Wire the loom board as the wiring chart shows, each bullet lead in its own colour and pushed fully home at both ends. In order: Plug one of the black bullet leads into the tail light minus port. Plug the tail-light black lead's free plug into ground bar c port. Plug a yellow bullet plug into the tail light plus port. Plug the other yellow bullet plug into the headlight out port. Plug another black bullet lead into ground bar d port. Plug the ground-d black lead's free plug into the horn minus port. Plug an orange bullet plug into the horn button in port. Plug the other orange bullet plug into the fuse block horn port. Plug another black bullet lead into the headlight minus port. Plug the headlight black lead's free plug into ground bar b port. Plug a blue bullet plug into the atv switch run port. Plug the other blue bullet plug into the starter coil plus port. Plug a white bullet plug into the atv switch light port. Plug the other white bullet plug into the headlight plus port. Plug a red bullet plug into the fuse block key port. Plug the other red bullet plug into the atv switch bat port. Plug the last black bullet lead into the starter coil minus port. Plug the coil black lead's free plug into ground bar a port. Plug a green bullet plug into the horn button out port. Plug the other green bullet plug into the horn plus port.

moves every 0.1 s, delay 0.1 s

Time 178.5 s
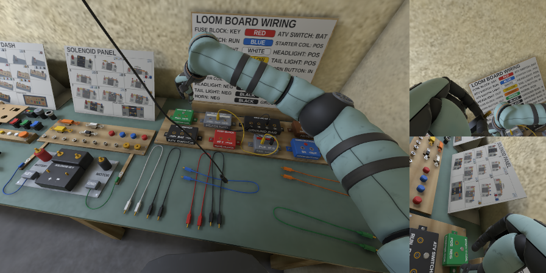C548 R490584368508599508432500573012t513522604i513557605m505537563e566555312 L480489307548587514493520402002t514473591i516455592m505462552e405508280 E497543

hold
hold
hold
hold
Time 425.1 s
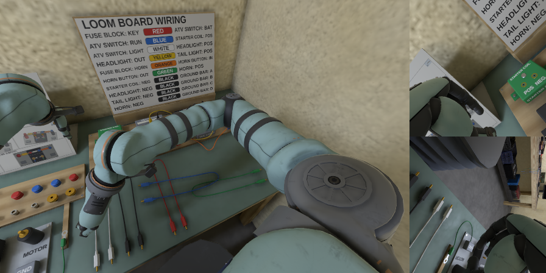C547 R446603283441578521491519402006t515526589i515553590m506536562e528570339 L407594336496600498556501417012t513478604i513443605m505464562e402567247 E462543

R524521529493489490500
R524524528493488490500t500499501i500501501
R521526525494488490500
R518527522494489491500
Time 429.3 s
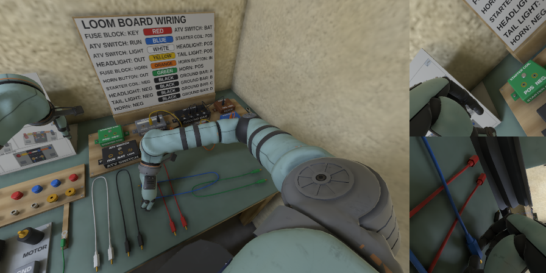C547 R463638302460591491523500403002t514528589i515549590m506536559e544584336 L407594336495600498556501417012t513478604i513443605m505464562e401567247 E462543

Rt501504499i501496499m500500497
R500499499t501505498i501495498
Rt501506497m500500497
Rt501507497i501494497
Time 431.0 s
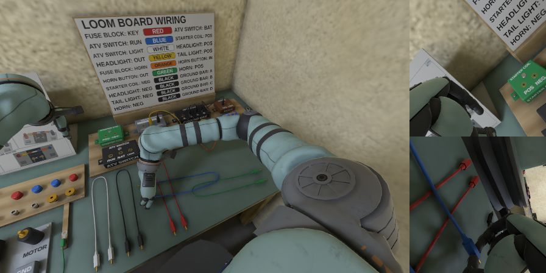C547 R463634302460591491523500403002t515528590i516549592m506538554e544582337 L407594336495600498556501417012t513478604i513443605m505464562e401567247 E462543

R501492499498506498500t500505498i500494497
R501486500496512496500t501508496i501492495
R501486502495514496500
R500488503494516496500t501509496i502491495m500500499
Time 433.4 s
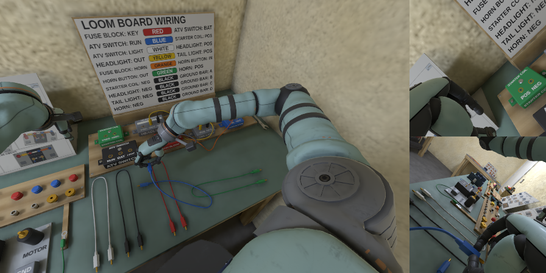C547 R467612321482597482409477467002t515528590i516548591m506538553e567561341 L410594335497600508550508414012t513478604i513443605m505464562e398570242 E462543

R501494508494517496500 L540496481515510497500
R502495508494516496500 L547497481515510497500
R502496507494516495500 L549498481514509498500
R501496506495517495500 L550499481514509498500
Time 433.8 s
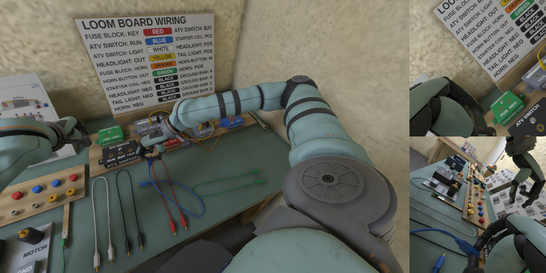C547 R468610325484596478402481493002t515528590i516548591m506538553e568556342 L427593329503595531538528411012t513478604i513443605m505464562e396580234 E462543

R501496505495517495500e498489501 L551499482514510497500
R501497504494517495500 L550500483514510497500
R501498503494516495500 L547502485515510497500
R500498502494516496500 L543505488515510498500e513523491
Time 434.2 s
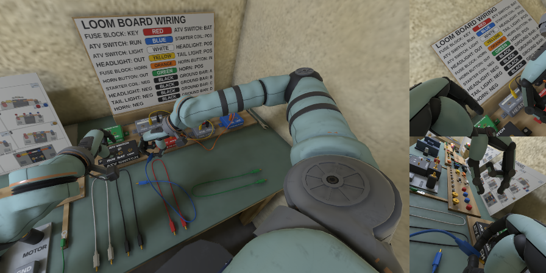C547 R468609328485595473402490519002t515528590i516548591m506538553e569552342 L449592322511586549526545415012t513478604i513443605m505464562e401591230 E462543

R500499501494517496500 L536509494513509498500
R500500501495516496500 L528510499510507498500
R500499500497510497500 L516506501506504499500
hold
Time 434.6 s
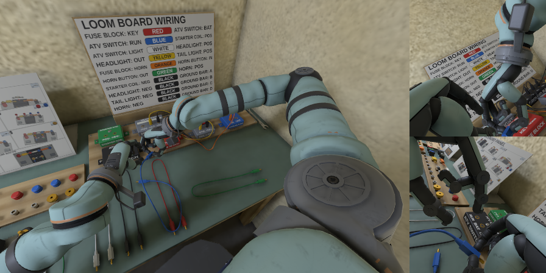C547 R468609329484594469410498543002t515528590i516548591m506538553e568552342 L466596320521575563517561422012t513478604i513443605m505464562e407601227 E462543

hold
hold
hold
hold
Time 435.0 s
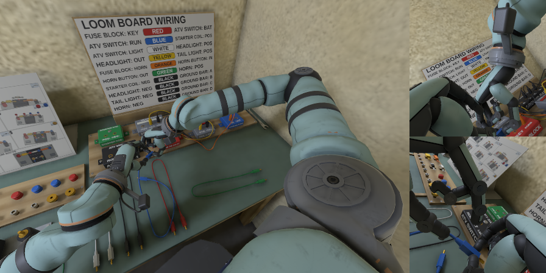C547 R468609329484593468411500545002t515528590i516548591m506538553e568552342 L467596320522574564517562423012t513478604i513443605m505464562e408602227 E462543

R501498497 L499499499
hold
hold
hold
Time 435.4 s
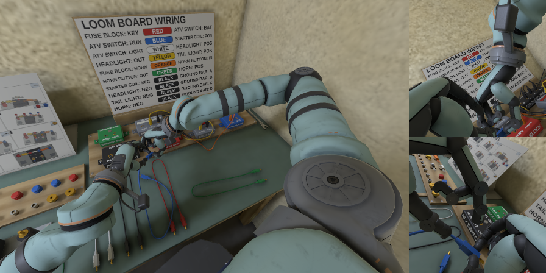C547 R468609329484593468411500545002t515528590i516548591m506538553e568551342 L467597320522574564517562423012t513478604i513443605m505464562e408602227 E462543

L500498498
hold
hold
hold
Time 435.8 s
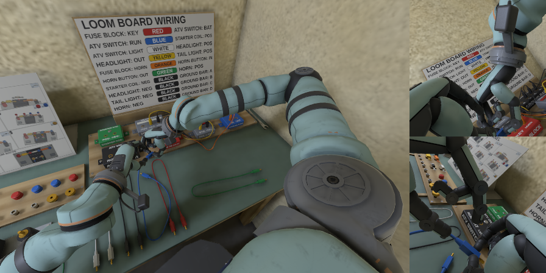C547 R468609329484593468411500545002t515528590i516548591m506538553e568551342 L467596320522574564517562423012t513478604i513443605m505464562e408602227 E462543

hold
hold
hold
hold
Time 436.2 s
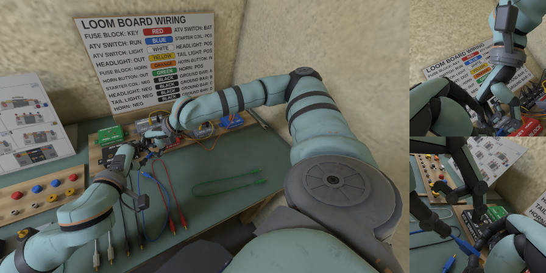C547 R468609329484593468411500545002t515528590i516548591m506538553e568551342 L467596320522574564517562423012t513478604i513443605m505464562e408602227 E462543

hold
hold
hold
hold
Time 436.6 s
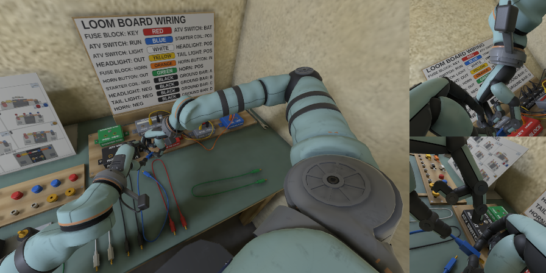C547 R468609329484593468411500545002t515528590i516548591m506538553e568551342 L467596320522574564517562423012t513478604i513443605m505464562e408602227 E462543

hold
hold
hold
hold
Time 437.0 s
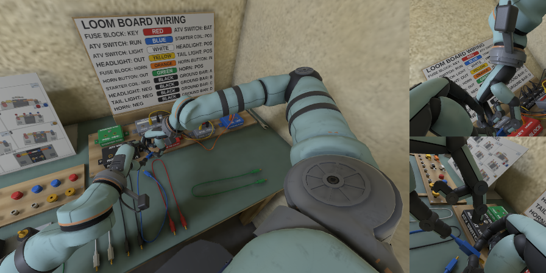C547 R468609329484593468411500545002t515528590i516548591m506538553e568551342 L467596320522574564517562423012t513478604i513443605m505464562e408602227 E462543

hold
hold
hold
hold
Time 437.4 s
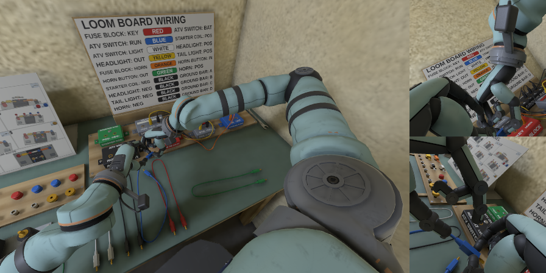C547 R468609329484593468411500545002t515528590i516548591m506538553e568551342 L467596320522574564517562423012t513478604i513443605m505464562e408602227 E462543

hold
hold
hold
hold
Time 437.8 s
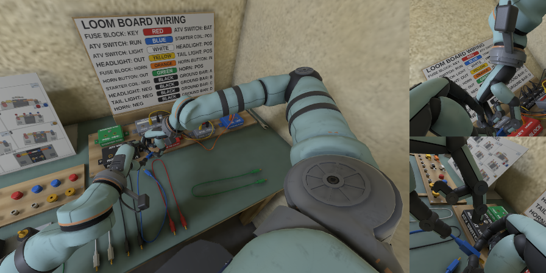C547 R468609329484593468411500545002t515528590i516548591m506538553e568551342 L467596320522574564517562423012t513478604i513443605m505464562e408602227 E462543

hold
hold
hold
hold
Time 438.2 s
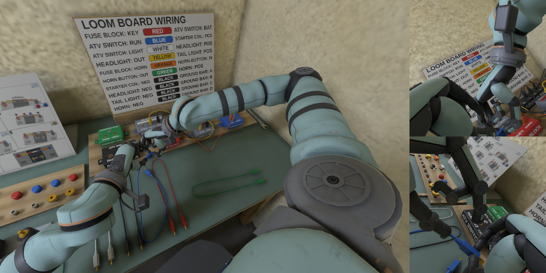C547 R468609329484593468411500545002t515528590i516548591m506538553e568551342 L467596320522574564517562423012t513478604i513443605m505464562e408602227 E462543

hold
hold
L499500498503498494500
L499501498507496488500
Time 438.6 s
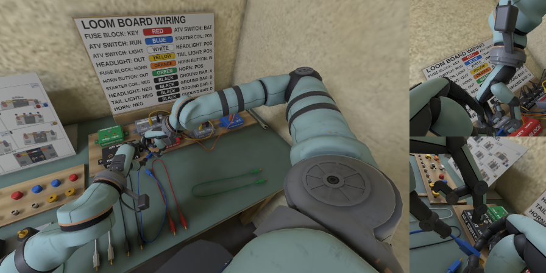C547 R468609329484593468411500545002t515528590i516548591m506538553e568551342 L467596320522574564517562423012t513478604i513443605m505464562e408602227 E462543

L498502498508495486500e515522482
L498503497508495486500
L499505498509495486500
L499506499509494486500e523522482
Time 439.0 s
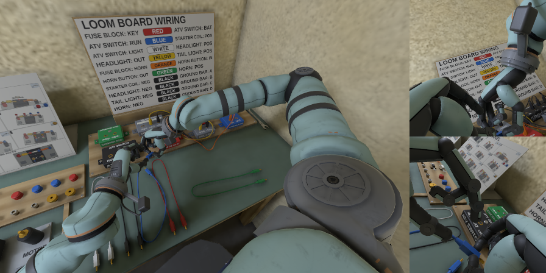C547 R468609329484593468411500545002t515528590i516548591m506538553e568551342 L466597320531561573534565432012t513478604i513443605m505464562e414611219 E462543

R500499499 L499506499508494486500
L499506499508495486500
L498507499509495486500
L499508499508495487500
